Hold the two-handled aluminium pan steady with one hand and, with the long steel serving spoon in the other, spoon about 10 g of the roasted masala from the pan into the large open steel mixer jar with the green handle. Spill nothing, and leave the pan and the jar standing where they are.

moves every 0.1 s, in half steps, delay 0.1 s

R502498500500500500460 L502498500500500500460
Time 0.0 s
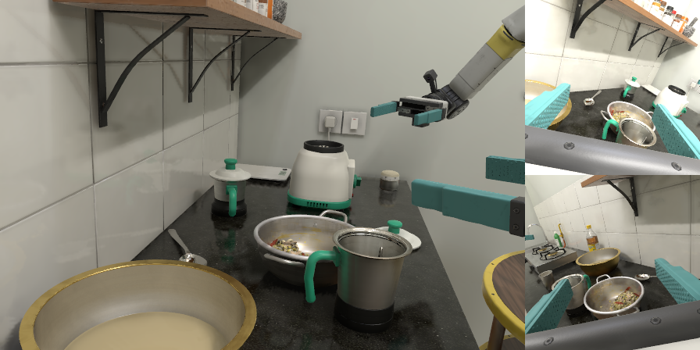C516 R584539523425510435434498575110e667471513 L554534361446510583583490555110e639471352

R489502494506496501460 L496504513497498494460
R469510484516492500460 L483510533490498487460
R450516477524488501500 L472516555485496480460
R437520473530484500500 L465520568482494474470
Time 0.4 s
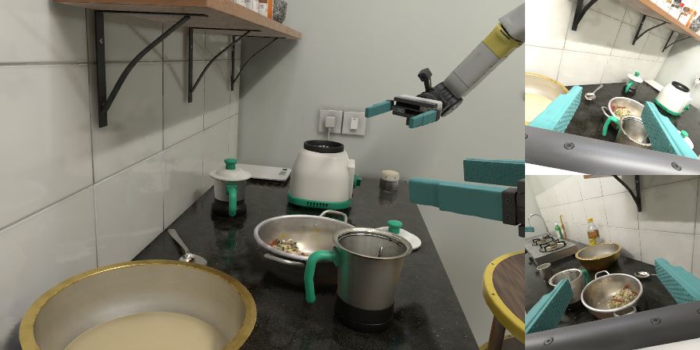C516 R579540521428515432431492572102e666471513 L551536366446518582581487557071e639470355

R431522472534484499460 L462524574480494473500
R429522470535484501460 L460524574478494473500
R427524468535484501500 L462526572478494471500
R425526469535484501500 L462528572478492471500
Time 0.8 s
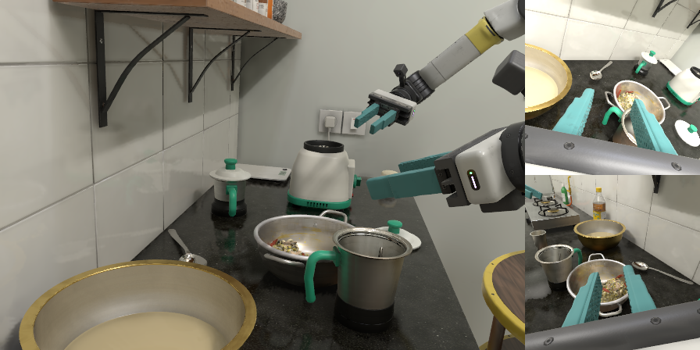C516 R561546514438534429421473556030e658473514 L541542385449544574574478564050e642465367

R423530469535484501500 L462534572480492471500
R420536467534482499500 L464540574480494471500
R416540466534484499500 L464548572478494473500
R412544466535484501500 L464554572478494473500
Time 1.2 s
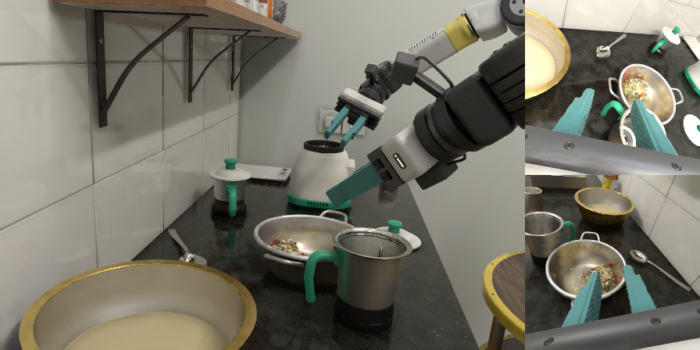C516 R545553507447550432415463538030e650475515 L533550399457563565567474570050e640465369

R412548466533484501500 L466558570480492473500
R412552466530486500500 L465564568480492473500
R414554466528488500500 L467568565482494474500
R415556468529488502500 L471572563482494474500
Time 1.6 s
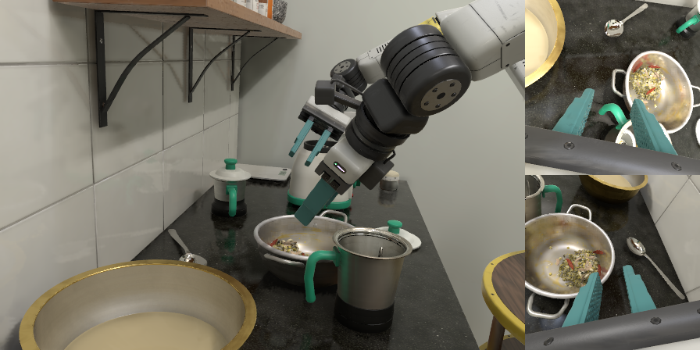C516 R525564500455566439412456518030e635482516 L525564415469580552558472577050e626468369

R415556468529488502500 L472572561482494474500
R416556468526486500500 L472568561482494476500
R416556468526486500500 L477558550485494480500
R415556470528488500500 L485542537488496486500
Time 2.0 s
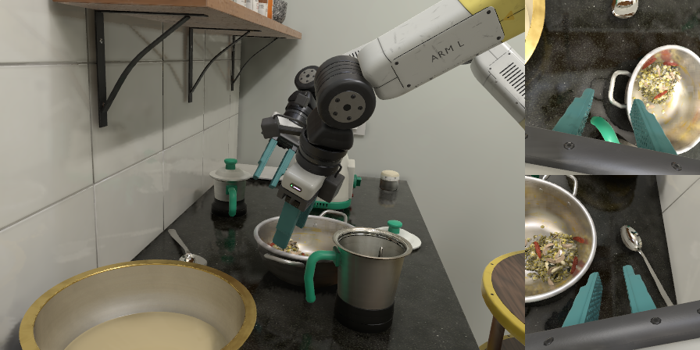C516 R506577493461577449411454499030e616491512 L518579428484590540549473583050e607476377

R415556468529488502500 L493522519493498493500
R415556468527488502500 L499508506e482512505
R417554470526488500500 Le491508495
R417554472526488500500
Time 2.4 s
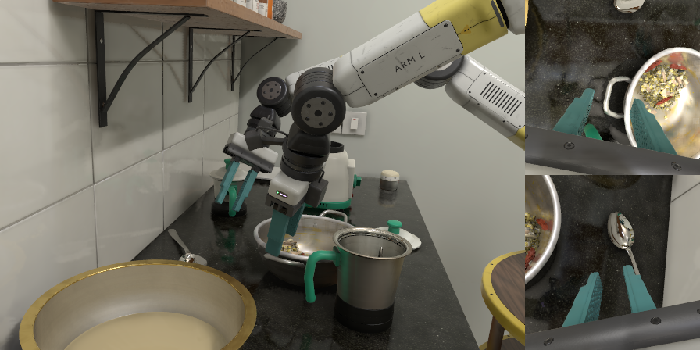C516 R486590486465586462413456480030e597505501 L516584432488593535547474584050e599481383

R428546476522490501500 L502498500500500500500
R447534483516492502500
R472518490510496503500
R493506497
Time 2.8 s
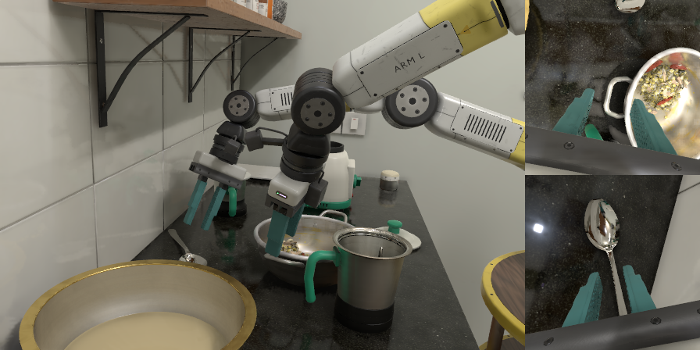C516 R471599481467591473415460467030e581529488 L516584432488593535547474584050e599481383

R502498500
hold
L502498500
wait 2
R508496501 L504496501
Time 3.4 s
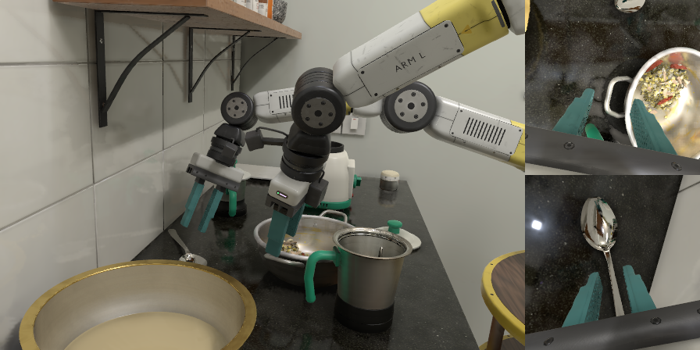C516 R471599481467591474415459467030e581529487 L516584432488593535547474584050e599481382

hold
hold
hold
R501516496500498500491 L500516502500500500476
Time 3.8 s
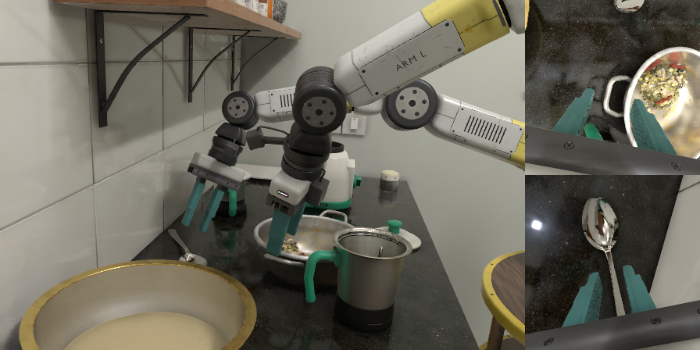C516 R471599481467591474415459467030e582528488 L516584432488593535547474584050e599480382

R497532492 L497534505
R493538493 L495542509500502500500
R495534493 L496536511
R497528492 L497532510
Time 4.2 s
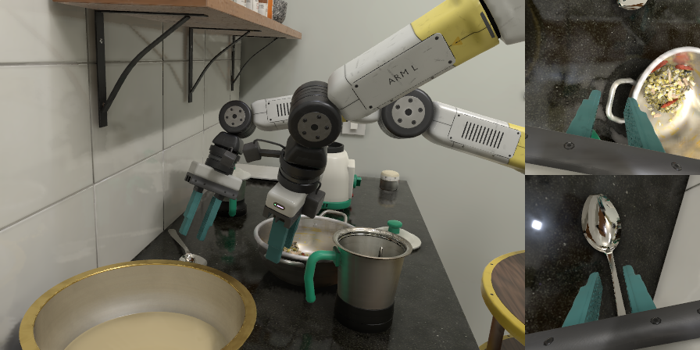C516 R470605480467591473415459466030e580533487 L515590433488593536547474584026e596483383

R497522492 L499526508
R501518496 L501516506
R508510499
R508502501
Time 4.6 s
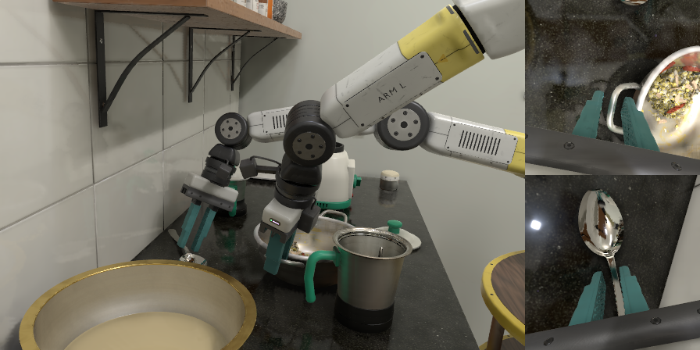C516 R469611479467591474415459466021e579539486 L514596435488593536547474584026e593486384

hold
R504498499500500500479 L502498500500500502474
hold
L504498499500500500500
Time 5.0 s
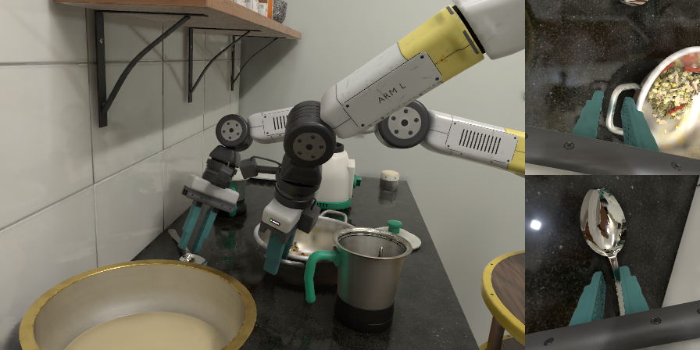C516 R469611479467591473415459466021e579538486 L514596435488593536548474584026e593486384

hold
L502498500
hold
hold
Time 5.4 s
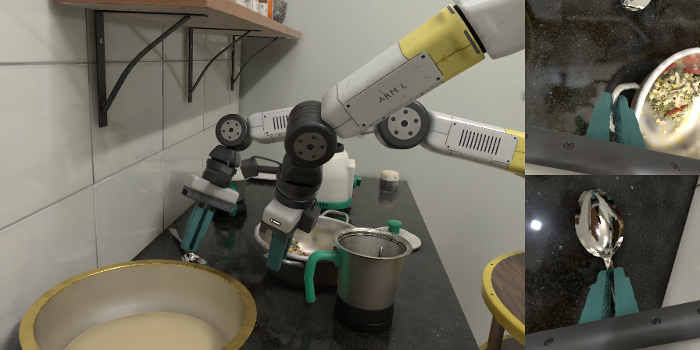C516 R469611479467591473415459466008e579538486 L514596435488593536547474584008e593485384

hold
hold
hold
hold
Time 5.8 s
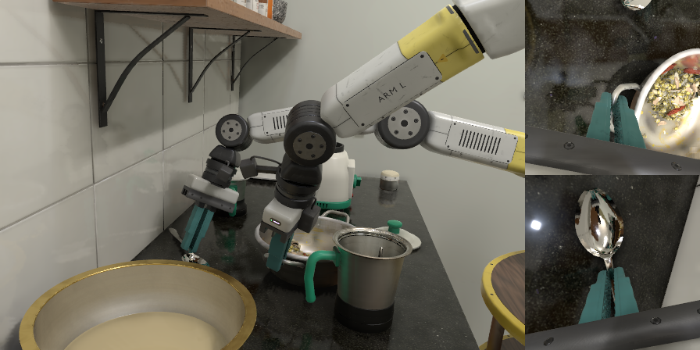C516 R469611479467591473415459466008e579538486 L514596435488593535547474584008e593485385

R506500497
hold
hold
R504500499
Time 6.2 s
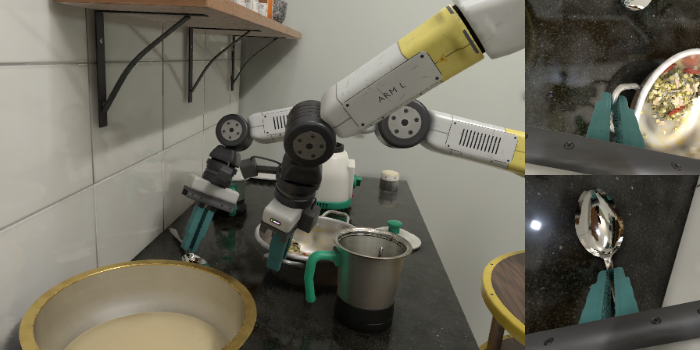C516 R469611479467591473415459466008e579537486 L514596435488593535547474585008e593485385

R506496499
R518472499
R532442499
R547416501502504500500
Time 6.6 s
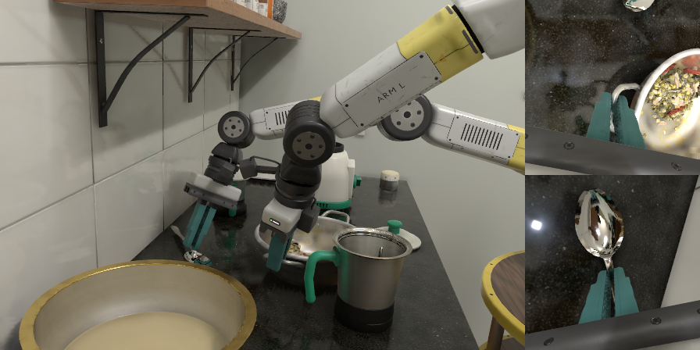C516 R471607479467591474415459466008e580534487 L514596435488593535547474584008e593486385

R555410502504510497500
R559426502509518493500
R561448503512526488500
R559464504514532486500
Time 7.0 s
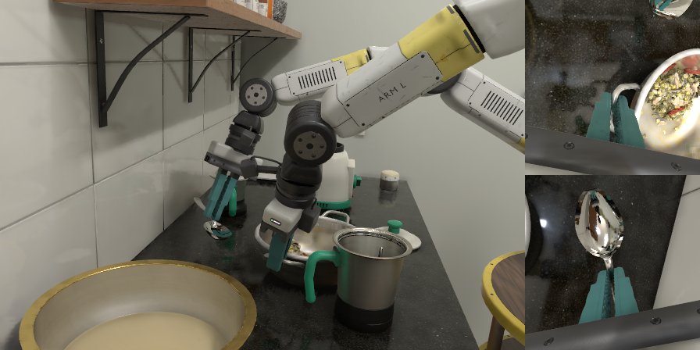C516 R483591479468593481411463473008e590509486 L514596435488593535547474585008e593485384

R555470504514534486500
R553472502512534484500
R553474502512532484500
R553474502512532484500
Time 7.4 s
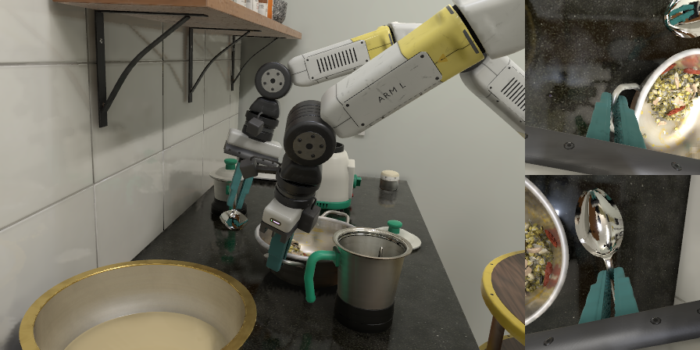C516 R494584480475597498403475495008e596497476 L514596435488593535547474585008e593486385

R553474504510534484500
R553476504510534484500
R553480506510532484500
R552484509510532484500
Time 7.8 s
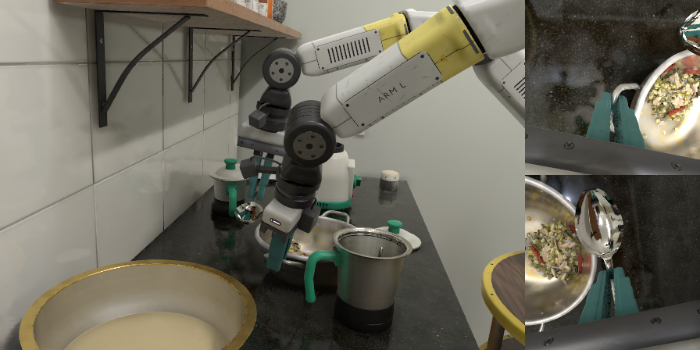C516 R505580481487599510403486518008e600493468 L514596435488593535547474585008e593486385

R552486511510534484500
R554486510512534484500
R554488512512534484500
R554490512510534484500
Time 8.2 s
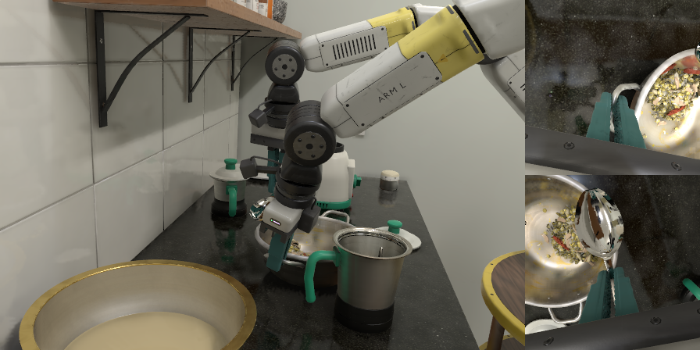C516 R517577483503598520409494541008e601492462 L514596435488593535547474585008e593486385

R556492512510532486500
R558492512512532486500
R558492510512532484500e493508493
R560494507514532484500e491510493
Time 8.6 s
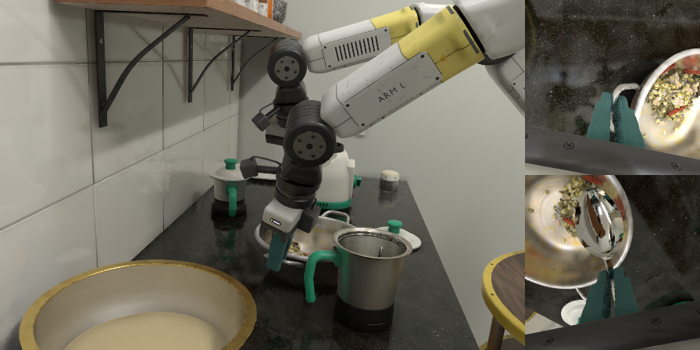C516 R529575486519595525422499563008e602491459 L514596435488593535547474585008e593486385

R560496507514532484500
R561494501512532484500
R560492497512532484500
R560490495512532482500
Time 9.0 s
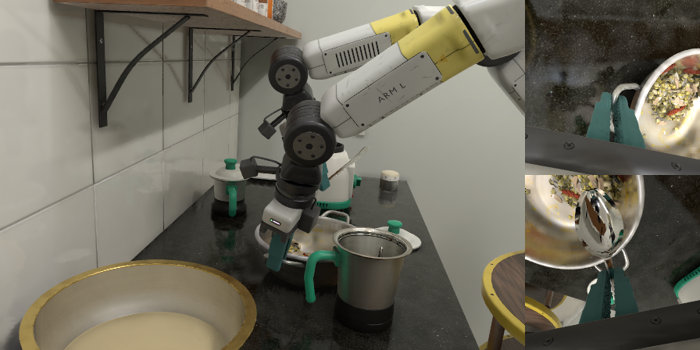C516 R543574487538588527442500582008e602492456 L514596435488593535547474584008e593486385

R557488492512532482500
R555486488510532482500
R550486485508530483500
R538488486506524485500
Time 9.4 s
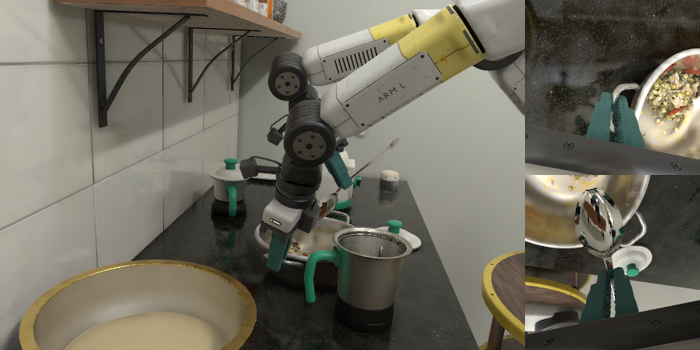C516 R553572485554581523461500592008e601493454 L514596435488593535547474584008e593486385

R527490490503516490500
R516494496501508494500
hold
R502498500
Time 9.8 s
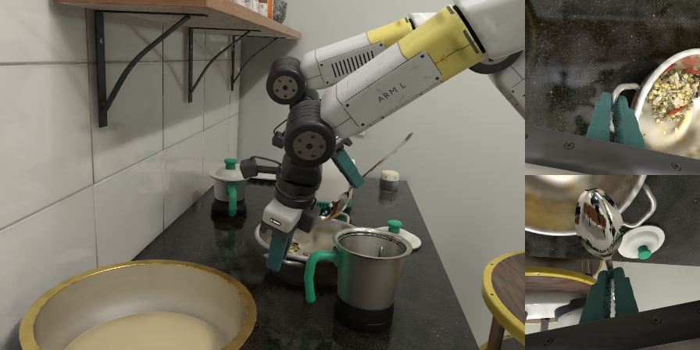C516 R558570483562577519471500596008e600494454 L514596435488593535547474584008e593486385

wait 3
R502498502
hold
R502500502
hold
hold
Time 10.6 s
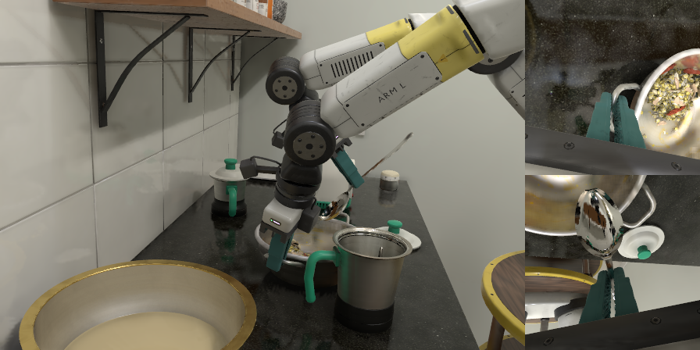C516 R558570483561577519471500596008e600494454 L514596435488593535547474584008e593486385

hold
R496520499501500494500
R487544496504500485500
R483558494506500483500
R485558494504500485500
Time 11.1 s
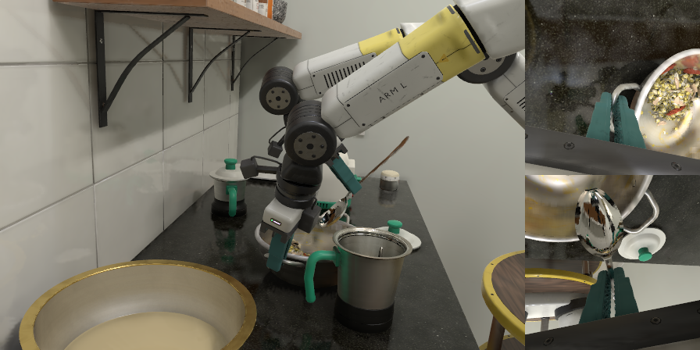C516 R556575482565573520471500596008e595501453 L514596435488593535547474585008e593486384

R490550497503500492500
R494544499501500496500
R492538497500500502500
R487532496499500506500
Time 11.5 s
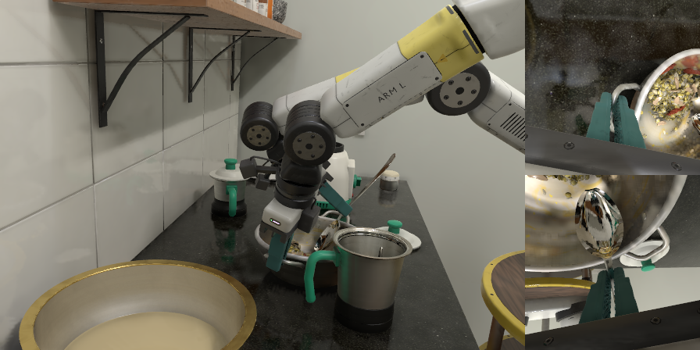C516 R553587481571567522471500596008e587513453 L514596435488593535547474584008e593486385

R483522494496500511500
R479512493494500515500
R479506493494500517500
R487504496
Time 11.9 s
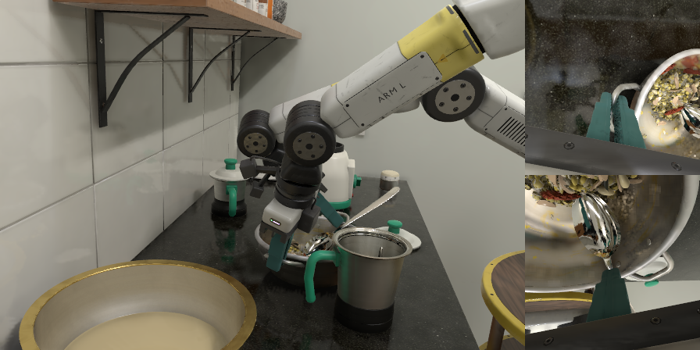C516 R549592480566572520471500596000e587514453 L514596435488593535547474584008e593486385

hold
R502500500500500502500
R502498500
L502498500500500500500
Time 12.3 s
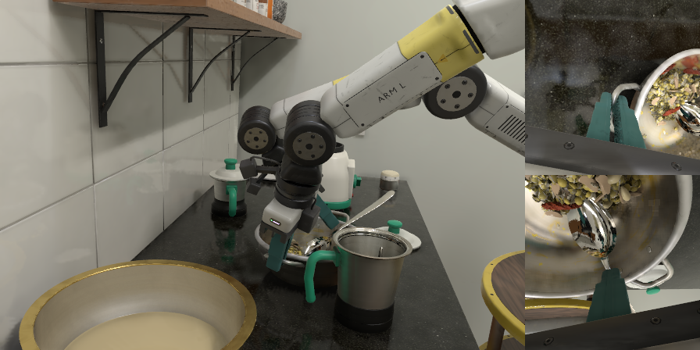C516 R547593479563575519471500596000e587513453 L514596435488593535547474584008e593486385

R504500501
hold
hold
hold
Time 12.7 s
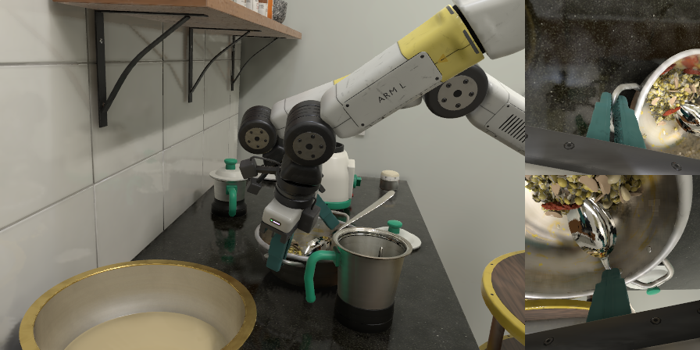C516 R547593479563576519471500596000e587513453 L514596435488593535547474585008e593486385

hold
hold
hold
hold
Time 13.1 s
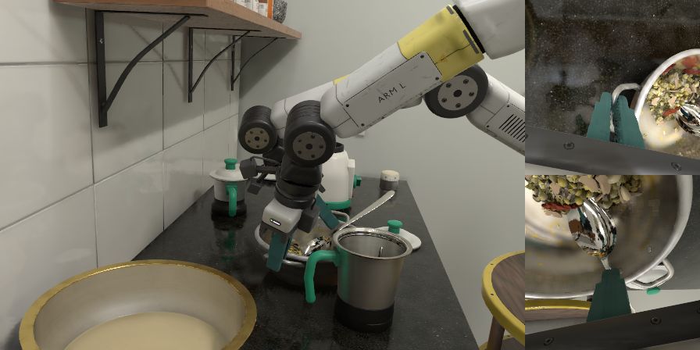C516 R547593479563576519471500596000e587513453 L514596435488593535547474585008e593486385

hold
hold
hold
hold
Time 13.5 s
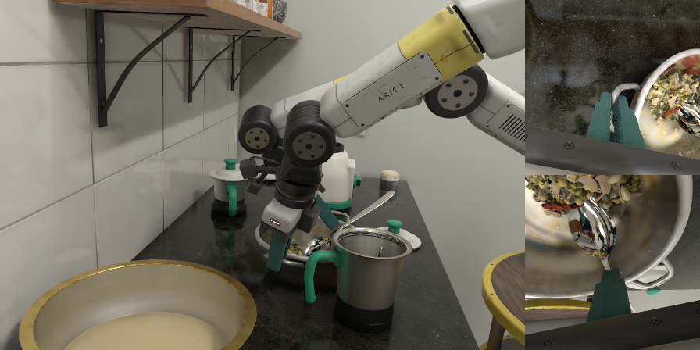C516 R547593479563576519471500596000e587513453 L514596435488593535547474585008e593486385

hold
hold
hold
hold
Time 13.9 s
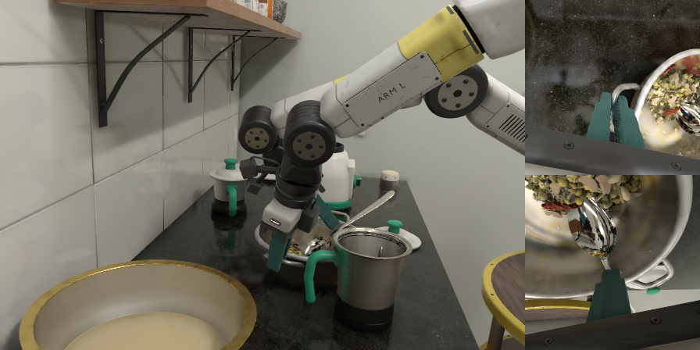C516 R547593479563576519471500596000e587513453 L514596435488593535547474585008e593486385

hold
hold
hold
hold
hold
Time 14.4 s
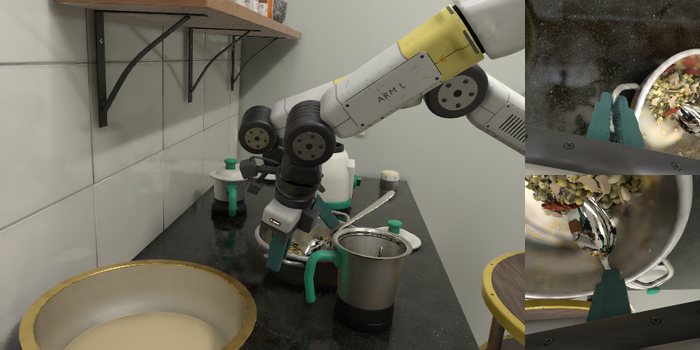C516 R547593479563576519471500596000e587513453 L514596435488593535547474585008e593486385

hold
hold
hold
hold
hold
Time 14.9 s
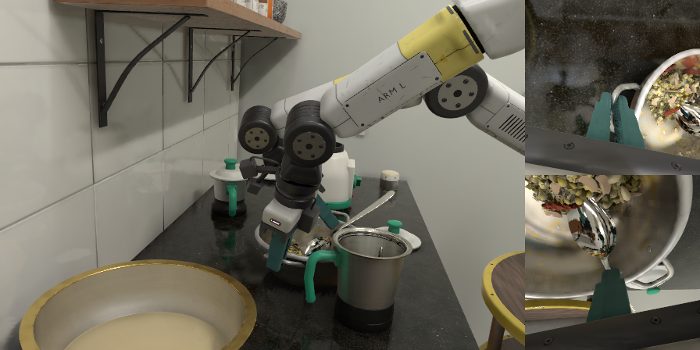C516 R547593479563576519471500596000e587513453 L514596435488593535547474585008e593486385

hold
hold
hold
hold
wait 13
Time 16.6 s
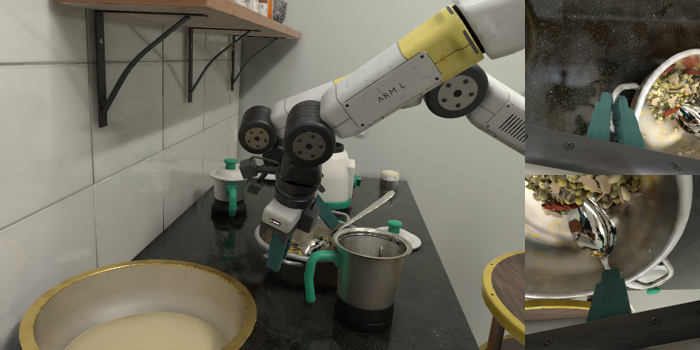C516 R547593479563576519471500596000e587513453 L514596435488593535546474585008e593486385

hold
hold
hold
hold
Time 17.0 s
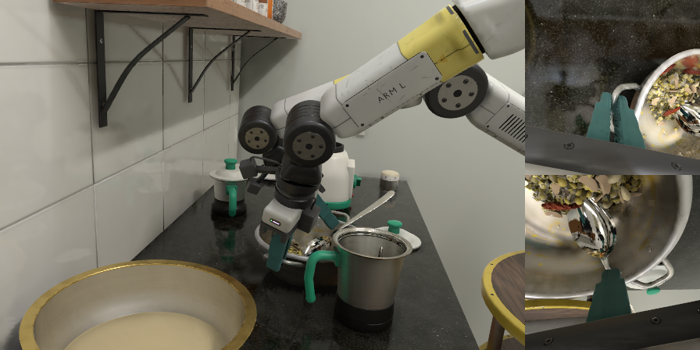C516 R547593479563576519471500596000e587513453 L514596435488593535546474585008e593486385

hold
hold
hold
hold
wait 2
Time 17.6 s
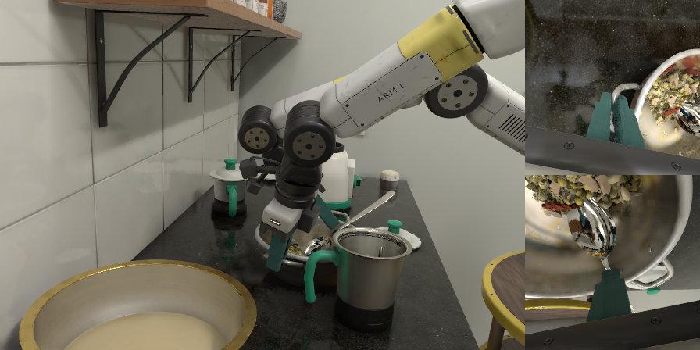C516 R547593479563576519471500596000e587513453 L514596435488593535546474585008e593486385

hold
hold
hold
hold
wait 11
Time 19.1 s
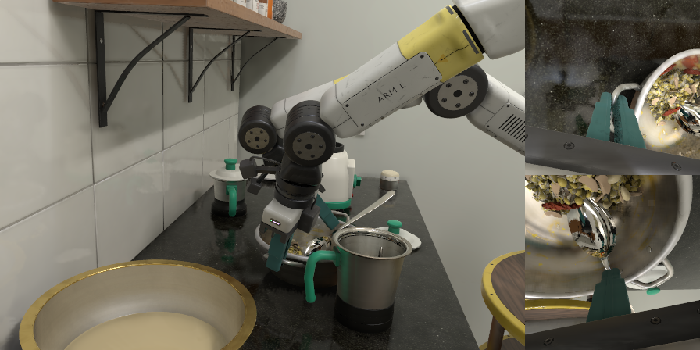C516 R547593479563576519471500596000e587513453 L514596435488593535546474585008e593486385

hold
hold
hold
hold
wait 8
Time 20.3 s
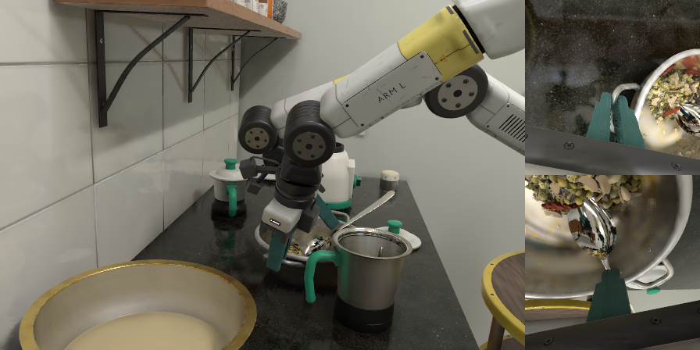C516 R547593479563576519471500596000e587513453 L514596435488593535546474585008e593486385

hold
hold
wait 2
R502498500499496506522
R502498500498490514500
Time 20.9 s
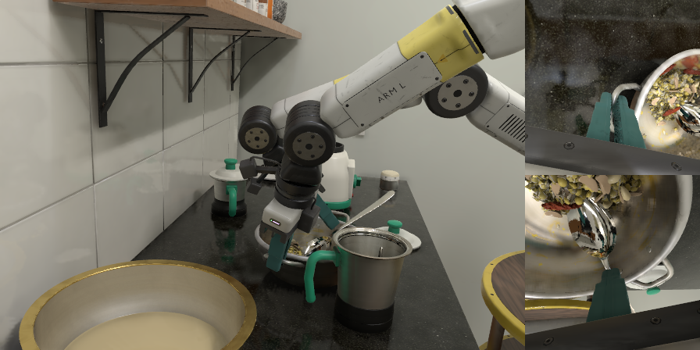C516 R547593479561577520470500595000e588512453 L514596435488593535547474585008e593486384

R504498499499486522500
R504498499498482525500
R502496498498480527500
R502496498498482529500
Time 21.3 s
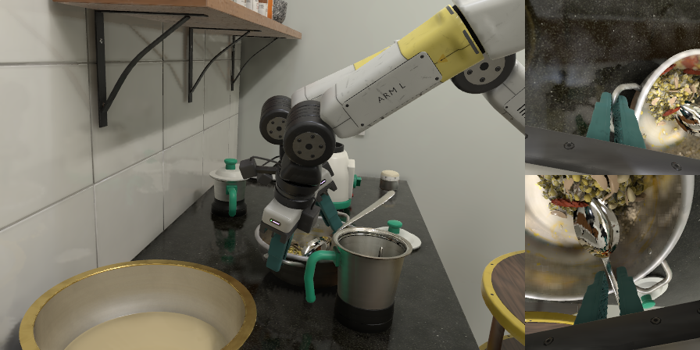C516 R547593479547585524460496591022e595502450 L514596435488593535546474585008e593486385

R502496498498484527500
R502496498498484525500
R500498498499486518500
R502498500498492512500
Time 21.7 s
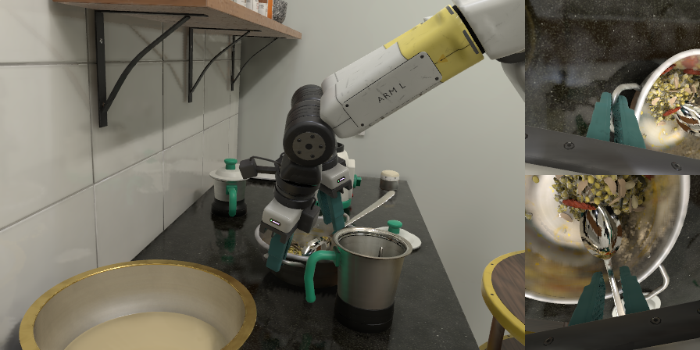C516 R547593478526593527450489586022e606490448 L514596435488593535546474585008e593486385

R502498500499496506500 L502498502
hold
hold
hold
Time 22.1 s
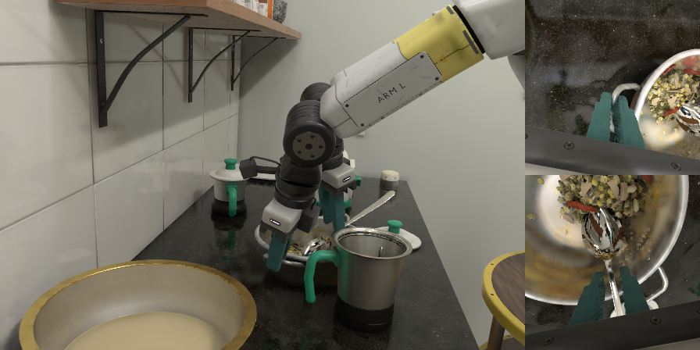C516 R547592478522594528448487584022e609487448 L514596435488593535546474585008e593486385

hold
hold
hold
hold
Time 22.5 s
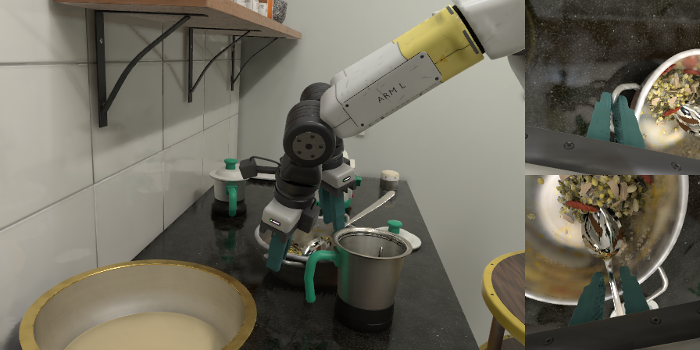C516 R547592478522594528448487584022e609487448 L514596435488593535547474585008e593486385

hold
hold
hold
hold
